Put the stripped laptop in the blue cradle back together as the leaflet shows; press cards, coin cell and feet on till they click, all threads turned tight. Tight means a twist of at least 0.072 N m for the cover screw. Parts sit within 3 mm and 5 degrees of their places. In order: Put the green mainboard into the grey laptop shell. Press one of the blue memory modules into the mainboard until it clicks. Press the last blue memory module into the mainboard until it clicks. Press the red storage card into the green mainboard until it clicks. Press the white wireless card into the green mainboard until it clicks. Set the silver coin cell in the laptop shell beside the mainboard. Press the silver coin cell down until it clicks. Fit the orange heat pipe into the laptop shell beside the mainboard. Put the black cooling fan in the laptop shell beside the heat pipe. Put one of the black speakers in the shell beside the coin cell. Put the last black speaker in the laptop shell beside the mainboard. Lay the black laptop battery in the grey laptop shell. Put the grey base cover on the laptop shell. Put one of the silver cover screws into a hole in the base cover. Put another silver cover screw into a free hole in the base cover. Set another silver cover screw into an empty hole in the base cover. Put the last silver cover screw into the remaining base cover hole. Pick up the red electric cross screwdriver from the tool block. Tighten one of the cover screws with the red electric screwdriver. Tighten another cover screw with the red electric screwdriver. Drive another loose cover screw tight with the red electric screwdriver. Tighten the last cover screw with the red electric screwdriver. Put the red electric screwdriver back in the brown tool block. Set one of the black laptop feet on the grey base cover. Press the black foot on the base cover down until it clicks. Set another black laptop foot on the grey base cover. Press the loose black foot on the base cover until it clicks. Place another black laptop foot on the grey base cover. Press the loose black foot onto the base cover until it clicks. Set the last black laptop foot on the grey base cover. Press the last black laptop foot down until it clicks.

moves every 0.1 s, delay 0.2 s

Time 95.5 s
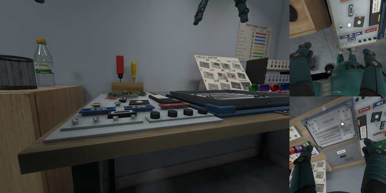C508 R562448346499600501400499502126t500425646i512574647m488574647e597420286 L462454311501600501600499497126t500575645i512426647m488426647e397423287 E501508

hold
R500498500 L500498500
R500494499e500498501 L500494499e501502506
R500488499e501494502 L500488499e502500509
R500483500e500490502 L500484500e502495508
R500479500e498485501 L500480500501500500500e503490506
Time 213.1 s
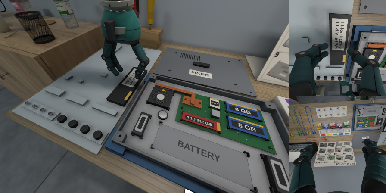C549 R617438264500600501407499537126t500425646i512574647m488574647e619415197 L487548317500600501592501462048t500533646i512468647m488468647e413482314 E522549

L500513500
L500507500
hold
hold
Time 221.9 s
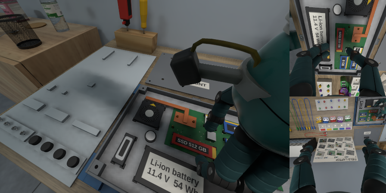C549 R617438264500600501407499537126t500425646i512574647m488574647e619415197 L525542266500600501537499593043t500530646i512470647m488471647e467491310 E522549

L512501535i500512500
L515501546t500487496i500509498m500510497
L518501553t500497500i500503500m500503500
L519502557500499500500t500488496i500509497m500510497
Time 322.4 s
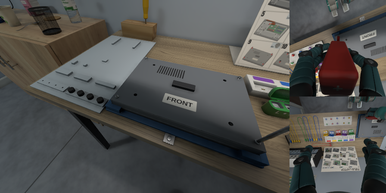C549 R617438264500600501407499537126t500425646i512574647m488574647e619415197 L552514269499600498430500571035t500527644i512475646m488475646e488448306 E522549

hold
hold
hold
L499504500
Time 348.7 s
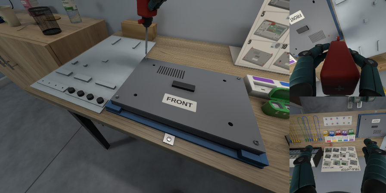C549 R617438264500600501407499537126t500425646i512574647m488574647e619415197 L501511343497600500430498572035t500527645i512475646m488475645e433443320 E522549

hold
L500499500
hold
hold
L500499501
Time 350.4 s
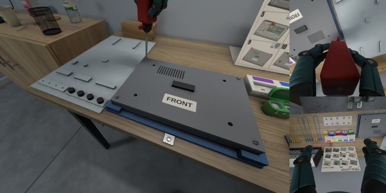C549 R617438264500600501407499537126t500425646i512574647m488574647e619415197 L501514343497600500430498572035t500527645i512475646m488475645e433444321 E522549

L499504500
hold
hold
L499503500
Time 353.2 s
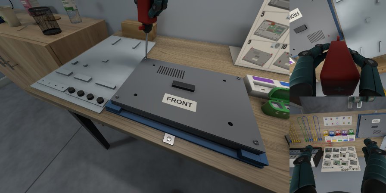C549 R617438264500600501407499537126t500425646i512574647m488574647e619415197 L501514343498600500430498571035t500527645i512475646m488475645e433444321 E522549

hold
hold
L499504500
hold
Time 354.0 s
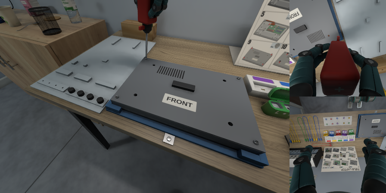C549 R617438264500600501407499537126t500425646i512574647m488574647e619415197 L501514343498600500430498571035t500527645i512475646m488475645e433444321 E522549

hold
hold
hold
L499504500
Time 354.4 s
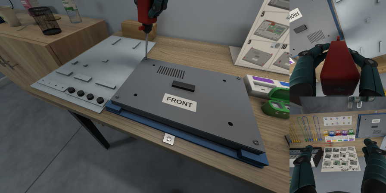C549 R617438264500600501407499537126t500425646i512574647m488574647e619415197 L501514343498600500430498571035t500527645i512475646m488475645e433444321 E522549

hold
hold
hold
hold
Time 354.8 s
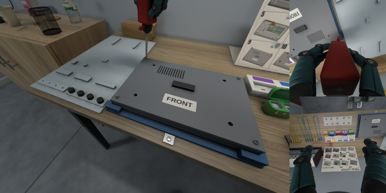C549 R617438264500600501407499537126t500425646i512574647m488574647e619415197 L501515343498600500430498571035t500527645i512475646m488475645e433445321 E522549

L499504500
hold
hold
hold
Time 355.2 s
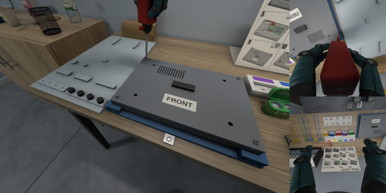C549 R617438264500600501407499537126t500425646i512574647m488574647e619415197 L501515343498600500430498571035t500527645i512475646m488475645e433445321 E522549

L499504500
hold
hold
hold
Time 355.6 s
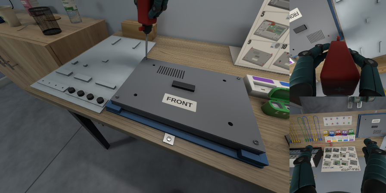C549 R617438264500600501407499537126t500425646i512574647m488574647e619415197 L501515343498600500429498571035t500527645i512475646m488475645e433445321 E522549

hold
hold
hold
hold
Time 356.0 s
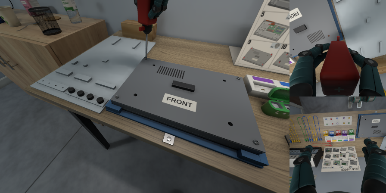C549 R617438264500600501407499537126t500425646i512574647m488574647e619415197 L501515343498600500429498571035t500527645i512475646m488475645e433445321 E522549

hold
hold
hold
L499504501500503500500
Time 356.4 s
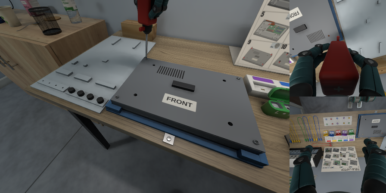C549 R617438264500600501407499537126t500425646i512574647m488574647e619415197 L501515343498600500428498569035t500527645i512475646m488475645e433445321 E522549

hold
hold
hold
hold
hold
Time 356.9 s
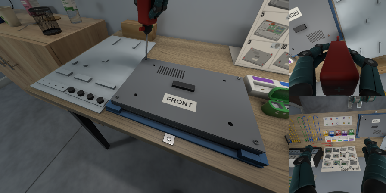C549 R617438264500600501407499537126t500425646i512574647m488574647e619415197 L501515343498600500428498570035t500527645i512475646m488475645e433445321 E522549

hold
hold
hold
hold
hold
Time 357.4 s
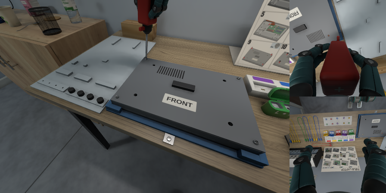C549 R617438264500600501407499537126t500425646i512574647m488574647e619415197 L501515343498600500429498570035t500527645i512475646m488475645e433445321 E522549

Lt500455474i500538482
hold
hold
hold
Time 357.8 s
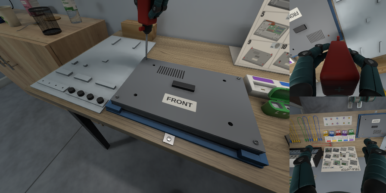C549 R617438264500600501407499537126t500425646i512574647m488574647e619415197 L501515343498600500429498571035t500527645i512475646m488475645e433445321 E522549

hold
hold
hold
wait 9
L499502500500499500500
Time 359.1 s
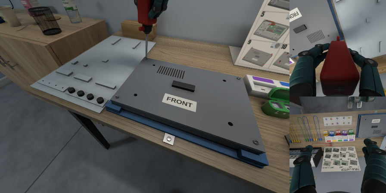C549 R617438264500600501407499537126t500425646i512574647m488574647e619415197 L501515343498600500430498571035t500527645i512475646m488475645e433445321 E522549

L499501500500498500500
hold
hold
L499500500
L499498500
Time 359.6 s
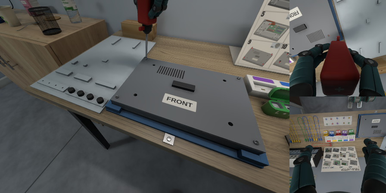C549 R617438264500600501407499537126t500425646i512574647m488574647e619415197 L501515343498600500428498570035t500527645i512475646m488475645e432445321 E522549

L500497500
L501495500
hold
hold
hold
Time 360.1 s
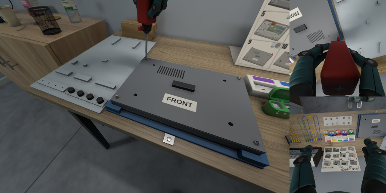C549 R617438264500600501407499537126t500425646i512574647m488574647e619415197 L501514343498600500428498570035t500527645i512475646m488475645e432444320 E522549

L500500500
L500499500
L500495499500501501500
L500492499500502501500
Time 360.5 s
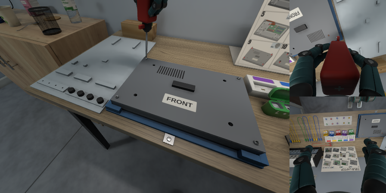C549 R617438264500600501407499537126t500425646i512574647m488574647e619415197 L501513343498600500428498570035t500527645i512475646m488475645e432444320 E522549

L500494499
hold
hold
L500499500
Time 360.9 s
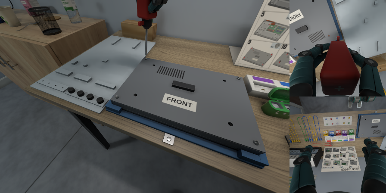C549 R617438264500600501407499537126t500425646i512574647m488574647e619415197 L501511342497600500430498571035t500527645i512475646m488475645e432443320 E522549

hold
L500499500
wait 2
L500503500
L500507500500501500500
hold
L500501500
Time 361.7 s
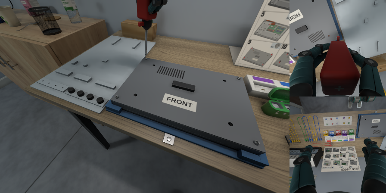C549 R617438264500600501407499537126t500425646i512574647m488574647e619415197 L501513343497600500430498571035t500527645i512475646m488475645e433444320 E522549

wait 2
L500500500
L500502500
L500504500
L500504499
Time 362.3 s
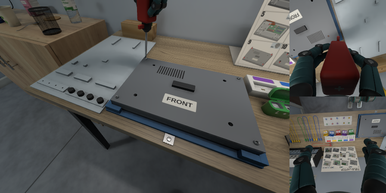C549 R617438264500600501407499537126t500425646i512574647m488574647e619415197 L501514343497600500430498572035t500527645i512475646m488475645e433444320 E522549

L499504500
L499504500
hold
hold
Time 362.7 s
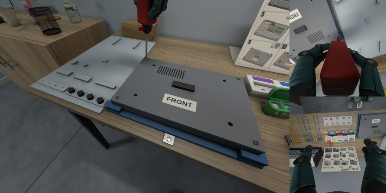C549 R617438264500600501407499537126t500425646i512574647m488574647e619415197 L501515343497600500430498572035t500527645i512475646m488475645e433445321 E522549

hold
hold
hold
hold
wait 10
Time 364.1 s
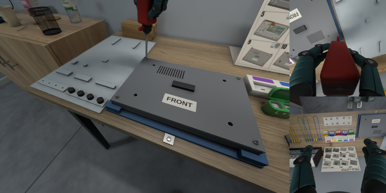C549 R617438264500600501407499537126t500425646i512574647m488574647e619415197 L501515343497600500430498571035t500527645i512475646m488475645e433445321 E522549

hold
hold
L499504500
hold
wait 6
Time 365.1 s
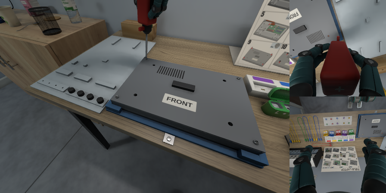C549 R617438264500600501407499537126t500425646i512574647m488574647e619415197 L501515343497600500430498571035t500527645i512475646m488475645e433445321 E522549

hold
hold
hold
hold
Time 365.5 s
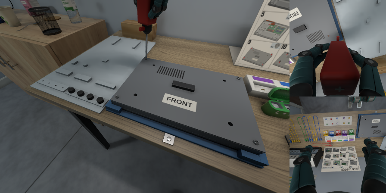C549 R617438264500600501407499537126t500425646i512574647m488574647e619415197 L501515343497600500429498570035t500527645i512475646m488475645e433445321 E522549

hold
hold
hold
hold
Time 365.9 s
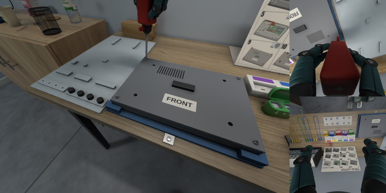C549 R617438264500600501407499537126t500425646i512574647m488574647e619415197 L501515343497600500429498571035t500527645i512475646m488475645e433445321 E522549

hold
L499503500500499500500
L499502500500496500500
hold
